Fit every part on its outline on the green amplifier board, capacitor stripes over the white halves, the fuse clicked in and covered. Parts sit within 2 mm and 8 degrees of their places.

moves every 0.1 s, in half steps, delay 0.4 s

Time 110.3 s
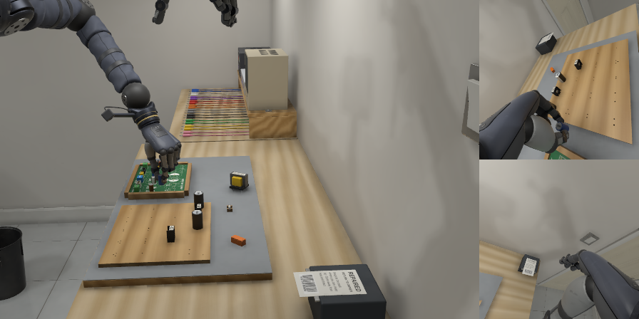C519 R481512455500600500596500472096t515488623i521606624m504606625r487607622l472604602e412490400 L447620561500600500431500573004t515468625i516441626m507456567r490459559l478459553e390518622

L493498515500528500500e472524504
L491498514500530500500e466536502
L490500520500542500500e469544499
L485500529499560502500e487538496
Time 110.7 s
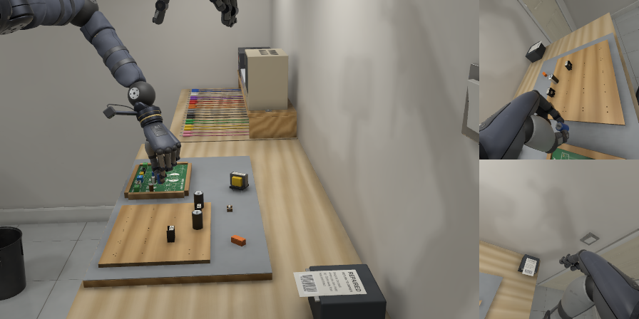C519 R481512455500600500596500472096t515488623i521606624m504606625r487607622l472604602e412491400 L446620564500600501446499584004t515468625i516441626m507456567r490459559l478459553e388519622

L485500535498568501500e508524494
L485500535500570500500e525510493
L484502537500570500500e532512491
L484506537500570500500
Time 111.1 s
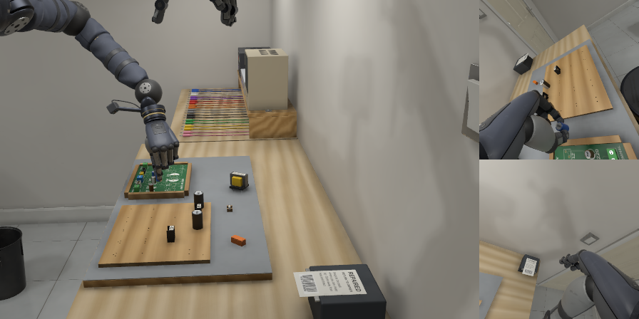C519 R481512455500600500596500472096t515488623i521606624m504606625r487607622l472604602e412491400 L444620568500600501471499596004t515468625i516441626m507456567r490459559l478459553e383527622

L483516535500568500500
L483526535502564501500
L487532528502554501500
L492532520502540501500
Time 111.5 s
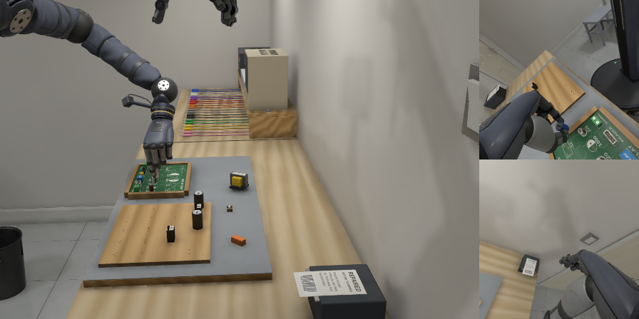C519 R481512455500600500596500472096t515488623i521606624m504606625r487607622l472604602e412491400 L441620576500600500523500597004t515468625i516441626m507456567r490459559l478459553e388531620

L495524511500524500500
L496514505500512500500
L498506501
hold
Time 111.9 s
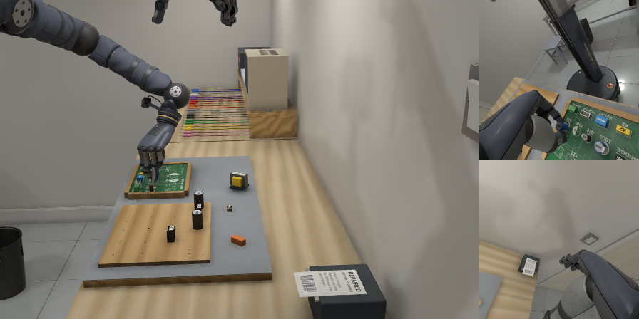C519 R481512455500600500596500472096t515488623i521606624m504606625r487607622l472604602e412491400 L438626582500600500562500579004t515468625i516441626m507456567r490459559l478459553e391541616

L500500500
hold
hold
L498500499502498501500
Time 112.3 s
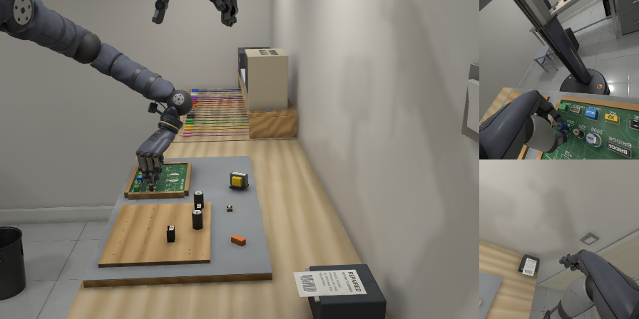C519 R481512455500600500596500472096t515488623i521606624m504606625r487607622l472604602e412491400 L437629584500600500568500573004t515468625i516441626m507456567r490459559l478459553e391543615

L498502499
L498504499
L499506498
L501506498
L500506500
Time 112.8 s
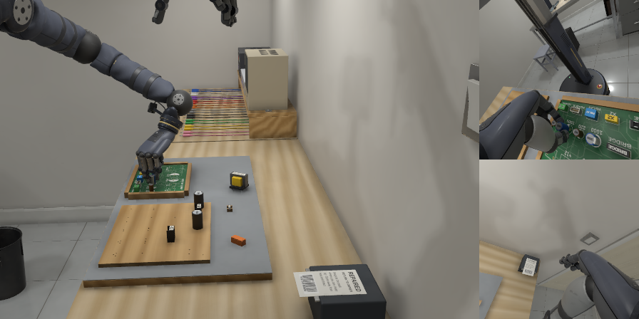C519 R481512455500600500596500472096t515488623i521606624m504606625r487607622l472604602e412491400 L437629584500600501568500574004t515468625i516441626m507456567r490459559l478459553e391543615

L500506500
hold
hold
hold
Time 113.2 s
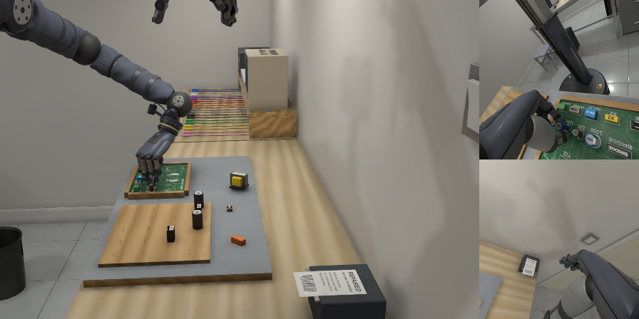C519 R481512455500600500596500472096t515488623i521606624m504606625r487607622l472604602e412491400 L437630583500600500567500574004t515468625i516442626m507456567r490459559l478459553e391544615

L500502500
hold
L499502502
L499502504
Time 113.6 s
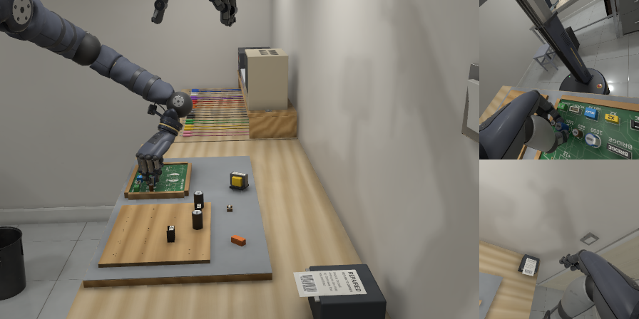C519 R481512455500600500596500472096t515488623i521606624m504606625r487607622l472604602e412491400 L437630583500600501567500574004t515468625i516442626m507456567r490459559l478459553e391544615

L499504502
hold
L500502500
hold
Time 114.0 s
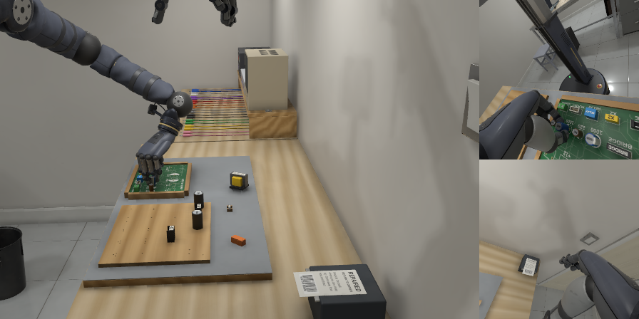C519 R481512455500600500596500472096t515488623i521606624m504606625r487607622l472604602e412491400 L437630584500600501567500574004t515468625i516442626m507456567r490459559l478459553e391544615

hold
hold
L498502499t501496499i501503499
L499506498499500496500t500499500i500501500
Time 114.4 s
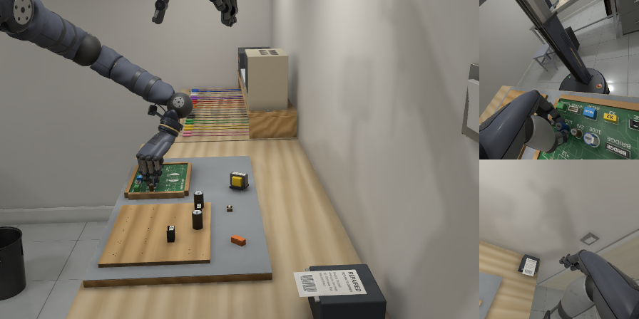C519 R481512455500600500596500472096t515488623i521606624m504606625r487607622l472604602e412491400 L437631584500600501567500574005t515468625i516442626m507456567r490459559l478459553e391544615

Lt500502500i500499500
Lt500503500i500497500
Lt500504500i499496500
L500500500t500504500i499494500m500500502r500500502l500500501
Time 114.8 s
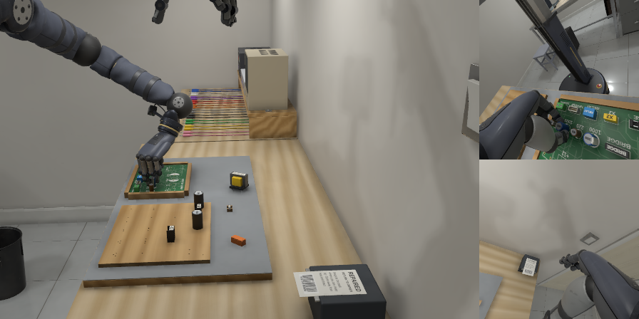C519 R481512455500600500596500472096t515488623i521606624m504606625r487607622l472604602e412491400 L437632584501600500567499574005t515468625i516441626m507456567r490459559l478459553e391544615

L500490500t500501500l501502503
L501478498500502500500m500500502
L505460491500506500500m500500502r500500502l500500502
L513450479500510500500t500501500i500499500r500500502l500500502
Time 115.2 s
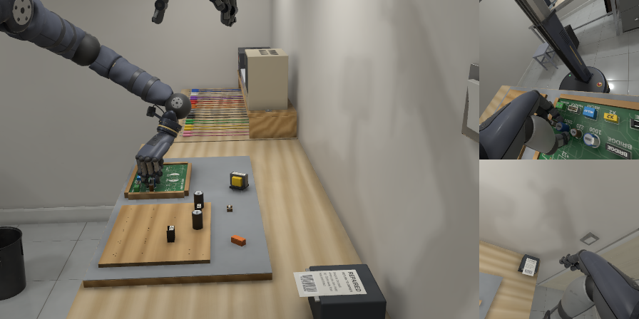C519 R481512455500600500596500472096t515488623i521606624m504606625r487607622l472604602e412491400 L437632583502600500567499574012t515473625i515437626m507456568r490459560l478459553e391544615

L534460456499520502500t500501500m499500502r500500502
L552480434499532502500m499500502r500500502l501501502
L565494417500540500500m500500502r500500502l500500502
L569498412500542500500m500500502r500500502l500500502
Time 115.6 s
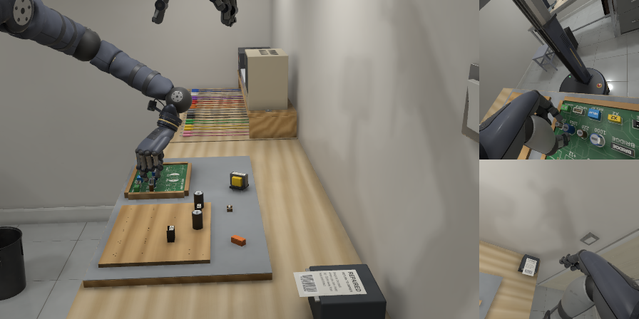C519 R481512455500600500596500472096t515488623i521606624m504606625r487607622l472604602e412491400 L438624581502600500571498571013t515473625i515434626m507456570r490459563l478460557e392540616

L569498410501542502500
L569498410502542501500e594526412
L567500410500542500500m500501501e597496417
L566500416500540500500e593484415
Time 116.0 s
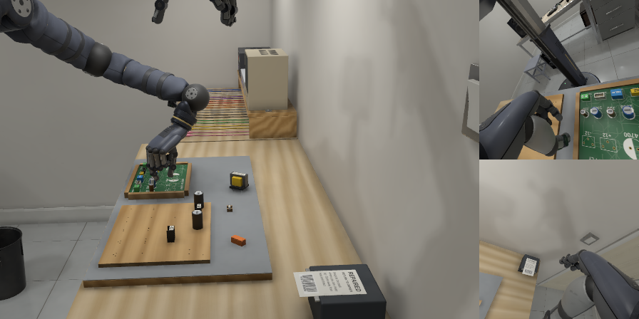C519 R481512455500600500596500472096t515488623i521606624m504606625r487607622l472604602e412491400 L451622565501600499587500549014t515473625i515433626m506456573r490459565l478461559e405554603

L558504426501536498500e576486415
L548508439501530498500e559486424
L531510461500520500500e538490445
L517510480500510500500
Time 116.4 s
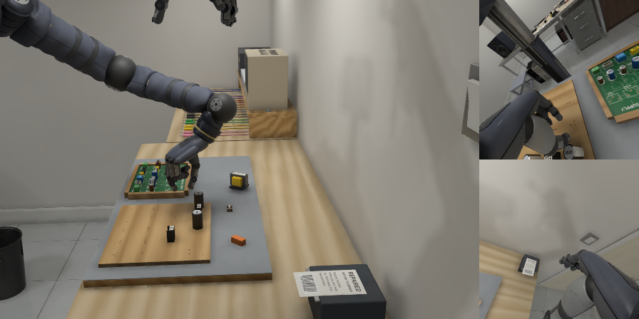C519 R481512455500600500596500472096t515488623i521606624m504606625r487607622l472604602e412491400 L465622546499600500598501520014t515473625i515433626m506457574r490459566l478461560e425556584

L507506492
L501504498
hold
hold
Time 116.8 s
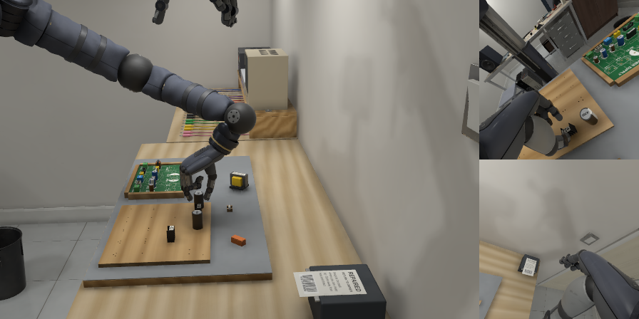C519 R481512455500600500596500472096t515488623i521606624m504606625r487607622l472604602e412491400 L473624537499600500600501504013t515473625i515433626m506457574r490459566l478461560e434554572

hold
L500506500
L500514500t500498499i500503499
L500522500t500494499i500507499m500500499r500500499l501500499
L500526500t500496500i500505500m500499500r500501500l501500500
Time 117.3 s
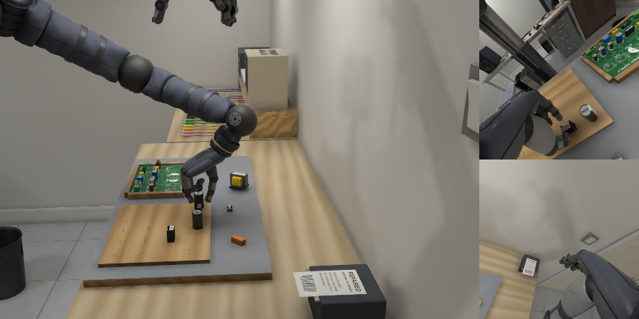C519 R481512455500600500596500472096t515488623i521606624m504606625r487607622l472604602e412491400 L473624537500600500600500504013t515473625i515433626m506457574r490459566l478461560e435555571

L500520500t500497500i501504500m500500501
L500512500t500497500i501505500m500500501r500500501
Lt500496500i501505500
Lt500496500i500505500
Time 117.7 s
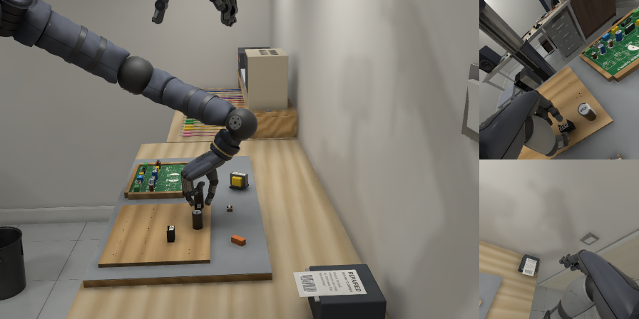C519 R481512455500600500596500472096t515488623i521606624m504606625r487607622l472604602e412491400 L473628537500600500600500504008t515470624i515438625m506457573r490459565l479461559e434556569

Lt500496500i500505500
L500498500t500498499i500503499r500500499
L500488500t500495498i501506497m500500497r500500497l500500498
L499470502l500500497
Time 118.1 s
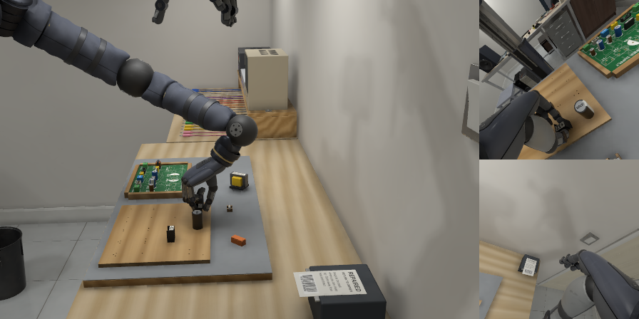C519 R481512455500600500596500472096t515488623i521606624m504606625r487607622l472604602e412491400 L473630537500600500600500504001t515466624i516443626m506457574r490460566l479461560e434556568

L497442510t500493498i501507498m500500497r500500497
L490424524m500500497r500500497l500500497e497460558
L476438551m500500497r500500497e487456576
L463464579t501494499m500500497l500499498
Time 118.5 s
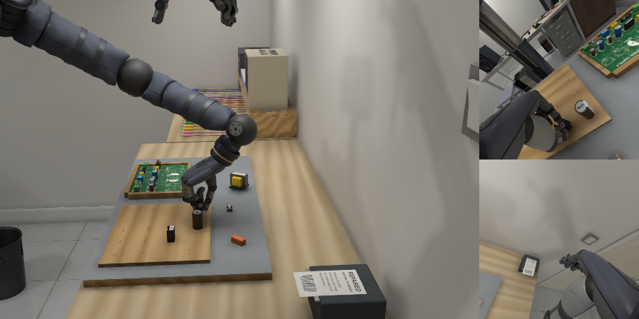C519 R481512455500600500596500472096t515488623i521606624m504606625r487607622l472604602e412491400 L473628537500600500600500504000t515466624i516444625m506457573r490460565l479461559e434556570

L458486596
L456496602m500499498r500499499l500499499
L456504602
L457510600500500500500
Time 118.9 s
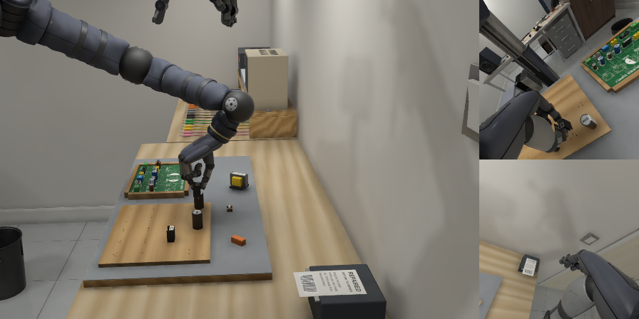C519 R481512454500600500596500472096t515488623i521606624m504606625r487607622l472604602e412491400 L470615545500600500600500504000t515465624i516444626m506456569r490460561l479461555e431548585

L457526598r499499499
L459540592
L466546575
L476544558
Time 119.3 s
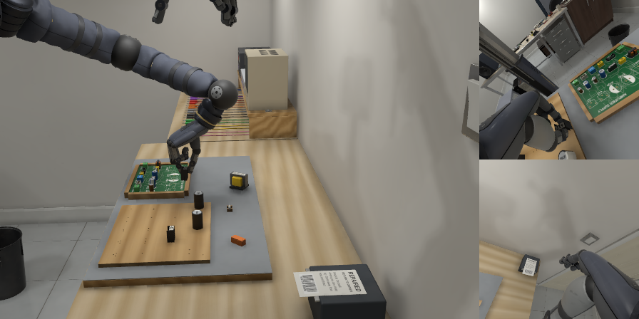C519 R481512455500600500596500472096t515488623i521606624m504606625r487607622l472604602e412491400 L460615567500600500600500504000t515465624i516444626m506455567r490459560l478460554e420542600

L486532533
L494516513
L498506501
hold
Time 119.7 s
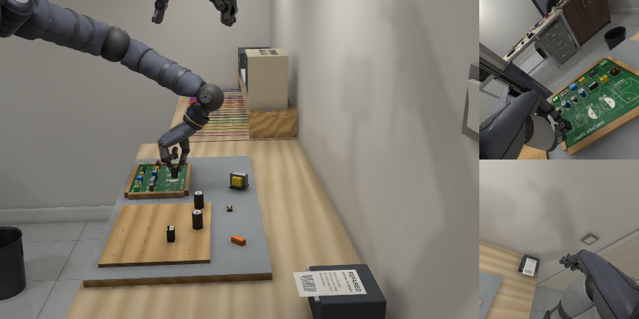C519 R481512455500600500596500472096t515488623i521606624m504606625r487607622l472604602e412491400 L452623585500600500600500504000t515465624i516444626m506455567r490458559l478460554e413540606

L500500500
hold
hold
L498500499501494496500
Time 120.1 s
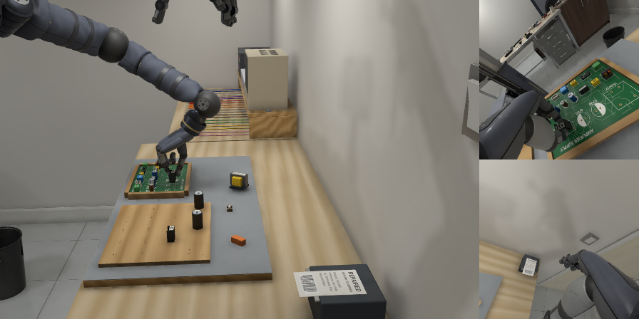C519 R481512455500600500596500472096t515488623i521606624m504606625r487607622l472604602e412491400 L451627588500600500600500504000t515465624i516444626m506455567r490458559l478460554e413541607

L496502499502488492500
L496504501502490494500
L498504501
L500506500
L501506498
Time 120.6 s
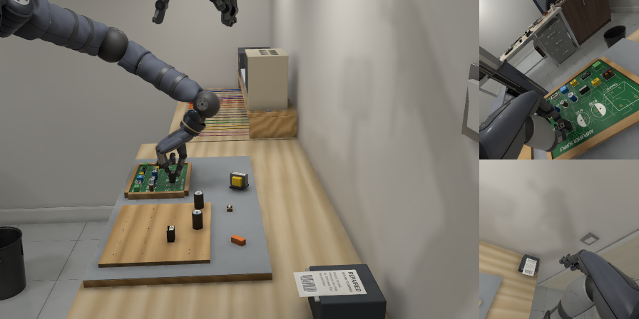C519 R481512455500600500596500472096t515488623i521606624m504606625r487607622l472604602e412491400 L451627588503600501600497508000t515465624i516444626m506455567r490458559l478460554e412540608

L500504500
hold
hold
hold
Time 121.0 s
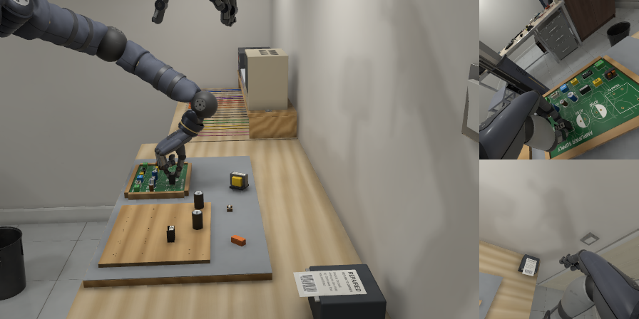C519 R481512455500600500596500472096t515488623i521606624m504606625r487607622l472604602e412491400 L451628588503600501599496510000t515465624i516444626m506455567r490458559l478460554e411540608

L500502500t501497499i501503499
L501506498t500501500i500501500
Lt500502500i500499500
L498502499t500503500i500497500
Lt500503500i499496500
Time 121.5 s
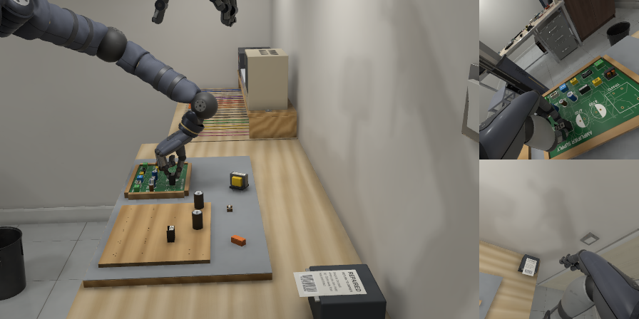C519 R481512455500600500596500472096t515488623i521606624m504606625r487607622l472604602e412491400 L451629588503600501599496510001t515465624i516444626m506455567r490458559l478460554e411541607

Lt500504500i499493500m500500502r500500502l500500501
L500494500t500501500r500501504l501501503
L501488498m500500502r500501505l501501504
L501478490i500499500m500500502r500501503l501501503
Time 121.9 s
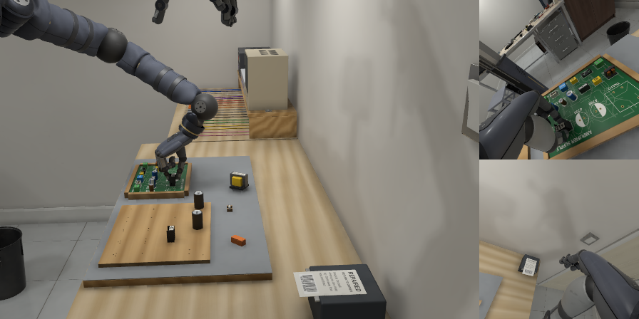C519 R481512455500600500596500472096t515488623i521606624m504606625r487607622l472604602e412491400 L451630588503600501599496510005t515468624i516442626m506455567r490458559l478460554e411541607

L502474473t500503500i499497500m500500502r500500502l500500502
L507480444m500500502r500500502
L509490415499502502500i500497500m500500502l500500501e527516475
L513496397m500500502
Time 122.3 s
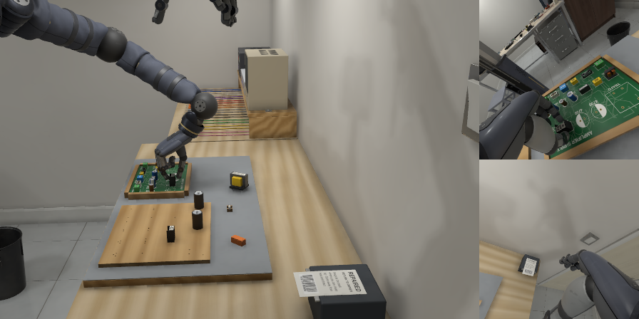C519 R481512455500600500596500472096t515488623i521606624m504606625r487607622l472604602e412491400 L451628587503600501599496510009t515470624i515437626m506455569r490460564l479461558e411540608

L514498391499502502500
L511500388499502502500m500501501
L511500390499502502500
L511500390499504502500m500501501
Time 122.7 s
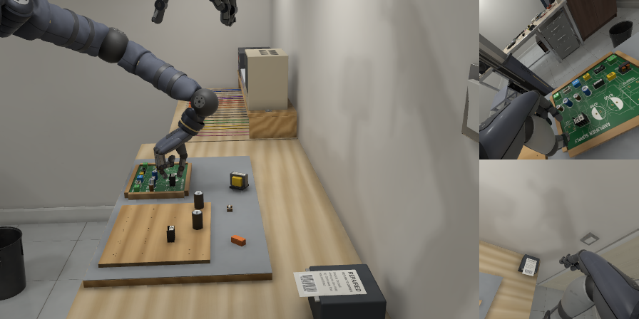C519 R481512455500600500596500472096t515488623i521606624m504606625r487607622l472604602e412491400 L452624574503600501600497509014t515473624i515434626m507455572r490460566l478461559e416543603

L512498391
L513500389
L512500391498502499500
L512500393498504501500
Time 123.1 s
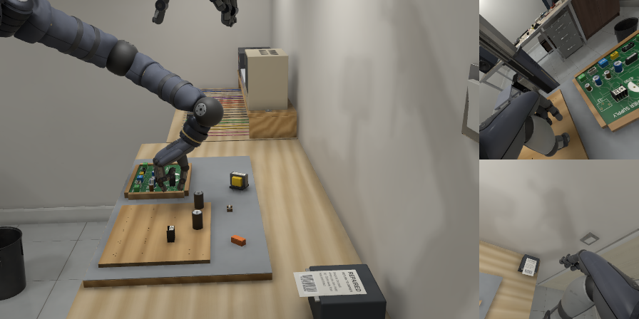C519 R481512455500600500596500472096t515488623i521606624m504606625r487607622l472604602e412491400 L455624550501600501600499507014t515473624i515433626m507456573r490460566l478461559e424551591

L510500399
L509498417500502500500
L506498439
L503500463
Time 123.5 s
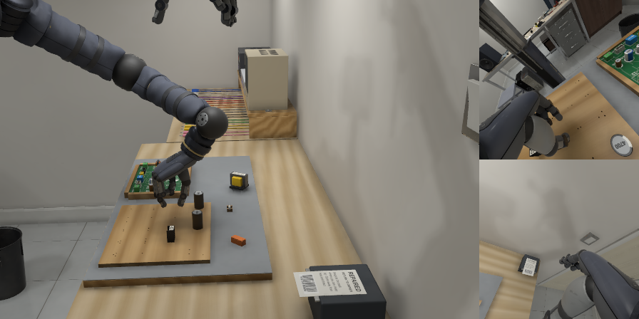C519 R481512455500600500596500472096t515488623i521606624m504606625r487607622l472604602e412491400 L458624523500600500600500505013t515473624i515433626m507457574r490460566l478461559e431557574

L501502484
L501500496
hold
hold
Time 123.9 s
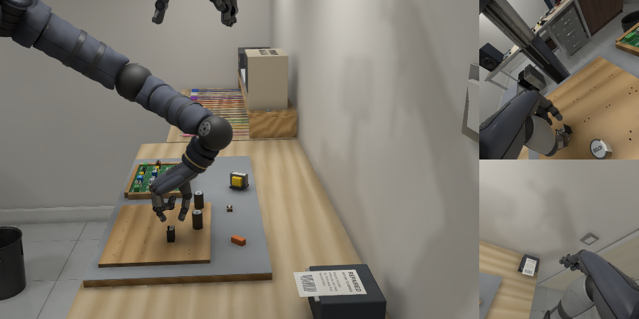C519 R481512454500600500596500472096t515488623i521606624m504606625r487607622l472604602e412491400 L460624510500600501600500504013t515473624i515433626m507457574r490460566l478461559e435559562

hold
L500506500e502496499
L500514500t501499500i500502500e503498497
L500522500t501495499i500506499m500500499r500500499l501500499
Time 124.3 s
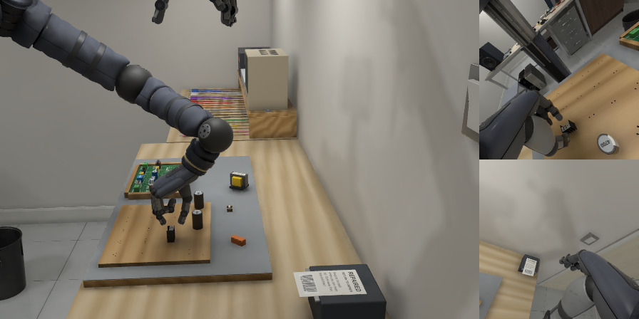C519 R481512455500600500596500472096t515488623i521606624m504606625r487607622l472604602e412491400 L460624508500600500600500504013t515473624i515433626m507457574r490460566l478461559e435559562

L498526499t500496500i500504500m499500500r501500500l501500500
L498520499t500496500i500505500
L498512499t500497500i501504500m500500501r500500501l500500501
L500506500t500496500i501506500
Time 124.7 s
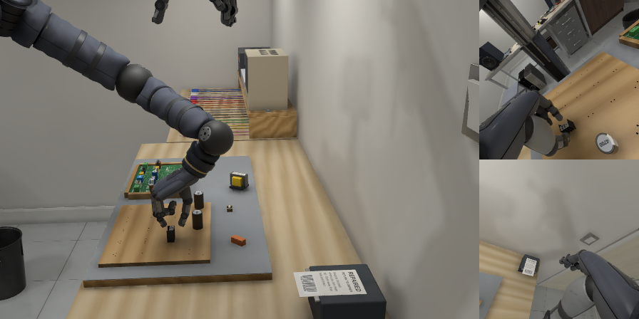C519 R481512455500600500596500472096t515488623i521606624m504606625r487607622l472604602e412491400 L460627508500600500600500504011t515472624i515436626m507457574r490460566l479461559e435559561

Lt500496500i501505500
Lt500496500i500505500
L500498500t500499500i500502499
L500490500t500496498i501506497m500500498r500500498l500500499
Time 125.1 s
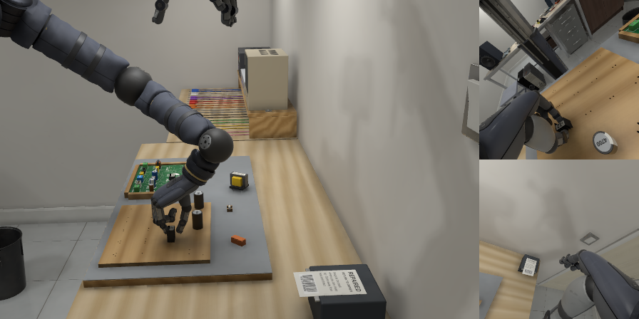C519 R481512455500600500596500472096t515488623i521606624m504606625r487607622l472604602e412491400 L460630508500600500600500504003t515467624i516441626m506457574r490460566l479461560e435560560

L499480502t500495498i501506497m500500497r500500497l501500497
L498464512t501494498i501506498m500500497r500500497
L496454526m500500497r500500497l501500497
L493464556m500500497r500500497
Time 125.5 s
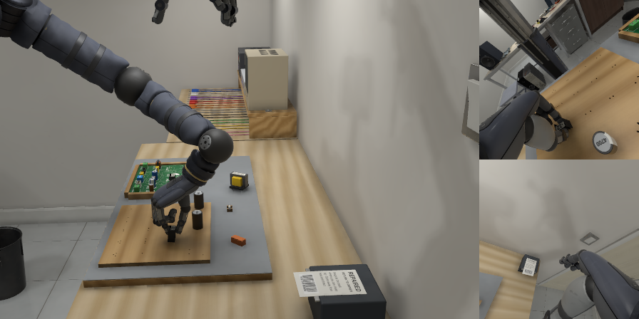C519 R481512455500600500596500472096t515488623i521606624m504606625r487607622l472604602e412491400 L460629508500600500600500504000t515466624i516444625m506456573r490460565l479461559e435560560

L489482584499500502500m500500497r500500497l500500498
L487494603
L488498609m500500498r500499498l500499499
L488500609
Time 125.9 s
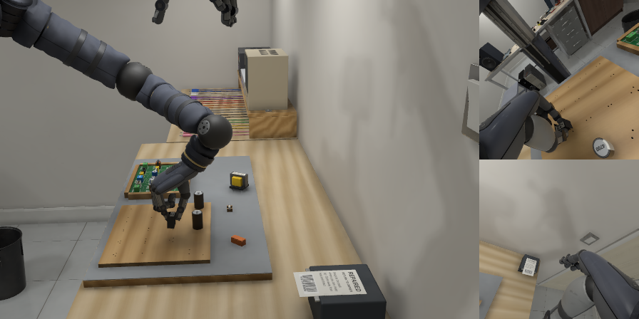C519 R481512454500600500596500472096t515488623i521606624m504606625r487607622l472604602e412491400 L459621517501600500600499504000t515465624i516444625m506456569r490460561l479461556e434557568

L488500609
L488500609
L488500609e466460563
L488502609
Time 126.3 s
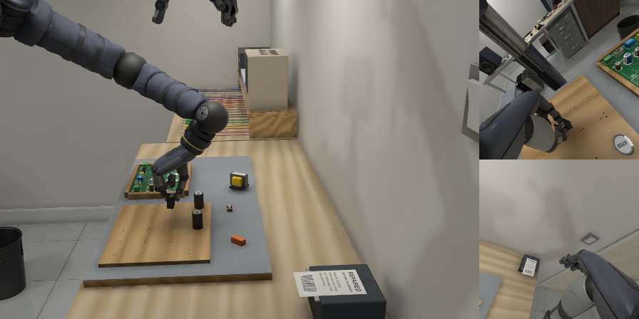C519 R481512455500600500596500472096t515488623i521606624m504606625r487607622l472604602e412491400 L456621538500600500600500504000t515465624i516444625m507456567r490459559l479460554e427553586

L487506605
L489512591
L490518572
L494522546
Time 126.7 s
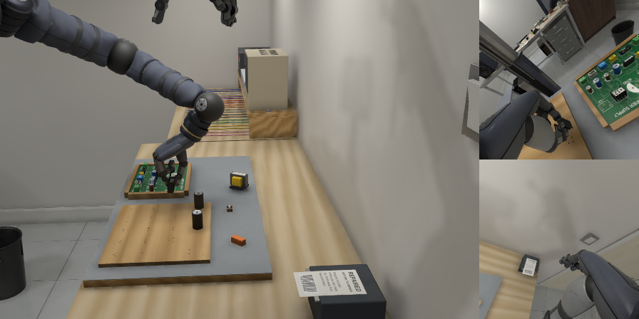C519 R481512455500600500596500472096t515488623i521606624m504606625r487607622l472604602e412491400 L454621561500600500600500504000t515465624i516444625m507456567r490459559l479460554e419545599

L496520526
L499514510
L499508502
hold
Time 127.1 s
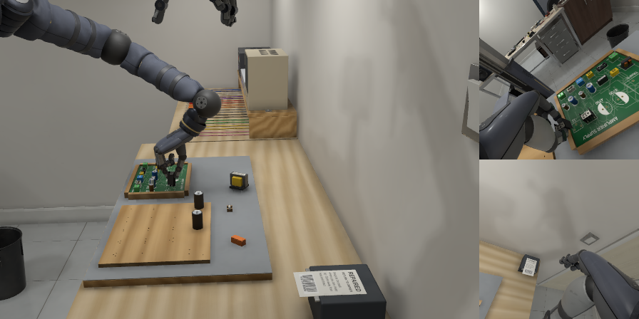C519 R481512455500600500596500472096t515488623i521606624m504606625r487607622l472604602e412491400 L451625577500600499600500504000t515465624i516444625m507456567r490459559l479460554e415542605

hold
hold
L498502499500496492500
L496504499500492487500
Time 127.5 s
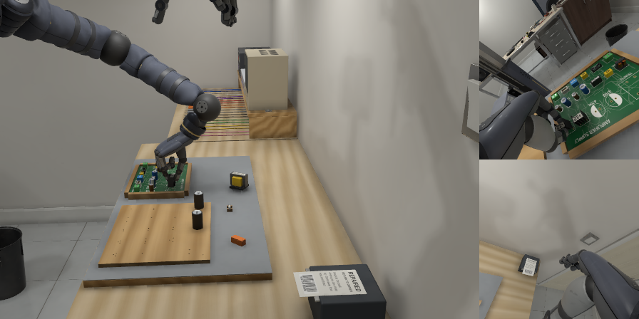C519 R481512455500600500596500472096t515488623i521606624m504606625r487607622l472604602e412491400 L451627579500600500600500504000t515465624i516444625m507456567r490459559l479460554e415543604

L496504499501494490500
L498504499
L500506500
L500508500
hold
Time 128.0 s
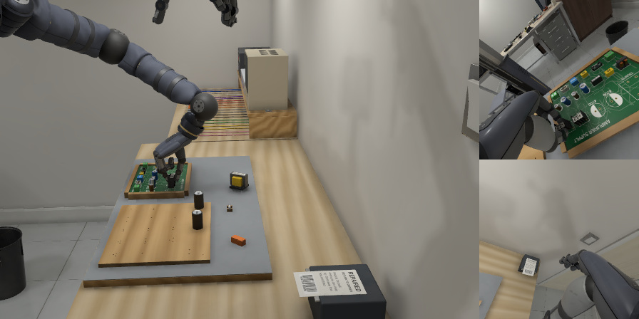C519 R481512455500600500596500472096t515488623i521606624m504606625r487607622l472604602e412491400 L451627578505600500600495507000t515465624i516444625m507456567r490459559l479460554e412541606

hold
hold
L500504500t500497499i500503499
L501506498t500501500i500501500
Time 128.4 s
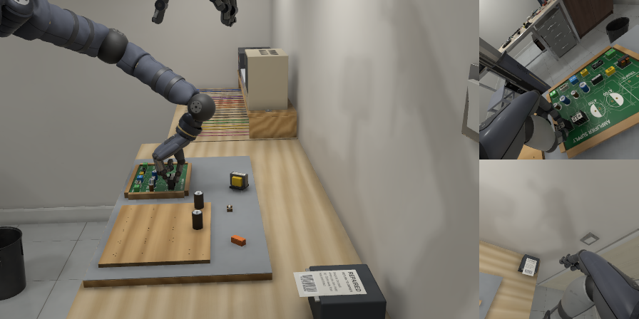C519 R481512455500600500596500472096t515488623i521606624m504606625r487607622l472604602e412491400 L451629578506600500599494508000t515465624i516444625m507456567r490459559l479460554e412542606

L501504498499500502500t500502500i500498500
L500502500t500502500i500497500
Lt500503500i500496500
L498498499t500502500i499496500m500500501r500500501
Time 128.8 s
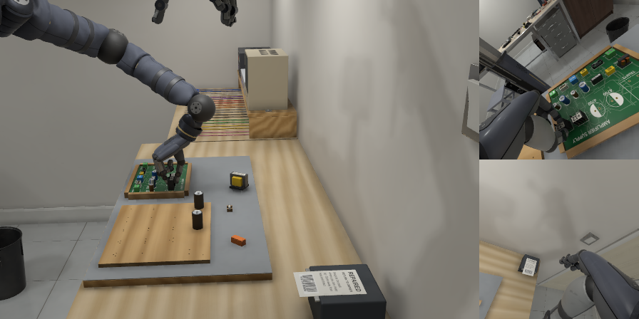C519 R481512455500600500596500472096t515488623i521606624m504606625r487607622l472604602e412491400 L451629578506600500599493508001t515466624i516444625m507456567r490459559l479460554e413542606

L499486498t500501500i499496500m500501503r500500502l500500502
L502470492500498500500m500500505r500500503l500500503
L513446472500492500500m500500505r499500503
L520432448499486502500t500504500i499495500m500500502r499500503l500500502
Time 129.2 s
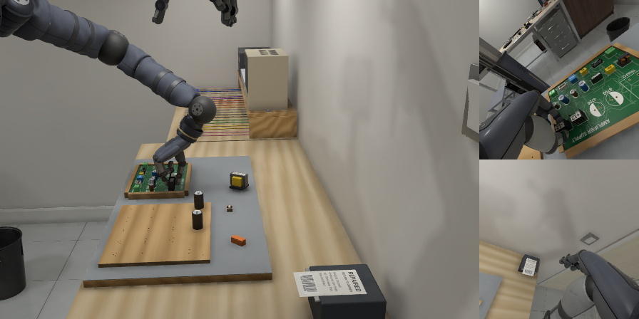C519 R481512455500600500596500472096t515488623i521606624m504606625r487607622l472604602e412491400 L451630578506600500600494508006t515469624i516441625m507456567r490459559l479460554e413542606

L530446421499480502500t500509500i500491500m500500502r500500502l500500502
L538472403499476502500i500492500r500500502
L542490396499474504500
L542498396499474504500r500501501l500501501e546532439
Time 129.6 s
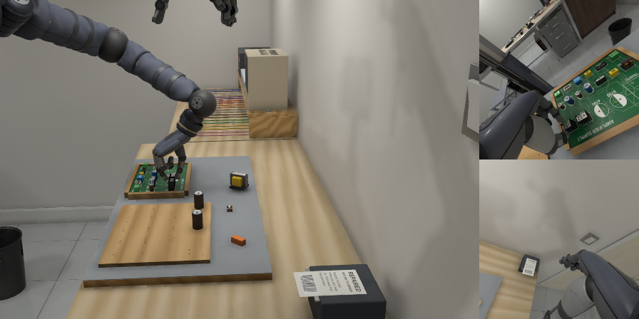C519 R481512455500600500596500472096t515488623i521606624m504606625r487607622l472604602e412491400 L453621574506600500599494512008t515469624i515437625m507457572r490459563l479460557e414540606

L540502397499474504500e545528436
L539506399499476502500r500500501l501501501
L536512402499476502500
L534518408499478502500
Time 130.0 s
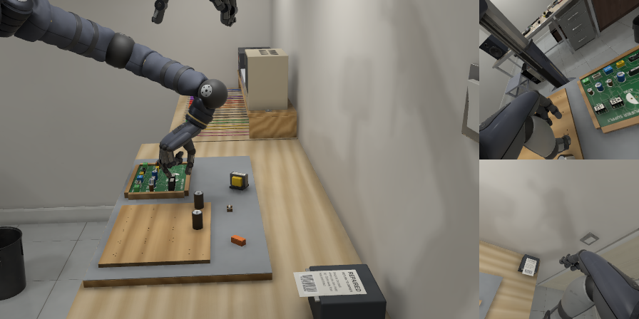C519 R481512455500600500596500472096t515488623i521606624m504606625r487607622l472604602e412491400 L461616554503600501596497529020t515478624i515428625m507457574r490459565l478460559e423547595

L526522428499482502500
L519522451498488499500
L510514474
L503508490498498499500
